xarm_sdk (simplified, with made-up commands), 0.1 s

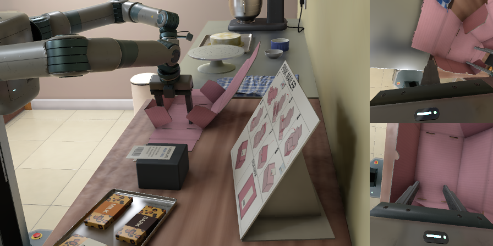R 647 23 18, 0 32 -95, 100 1 0, 79. L 556 296 42, 9 -50 -86, 50 -73 47, 0. Base. Camera 1027 -1434 619, -22 90 -38, 98 21 -6
right.set_servo_cartesian([647.3, 22.5, 17.7, 180.0, -18.5, 90.5])
right.set_gripper_position(527)
left.set_servo_cartesian([556.2, 296.2, 42.2, 151.6, 10.6, 28.9])
left.set_gripper_position(0)
base.move(0.0, 0.0, 0.0)

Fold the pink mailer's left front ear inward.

right.set_servo_cartesian([647.6, 20.2, -1.9, 180.1, -17.9, 90.6])
left.set_servo_cartesian([558.6, 274.1, 35.4, 151.7, 11.1, 28.6])
left.set_gripper_position(1)
base.move(-0.1, -0.1, 0.0)
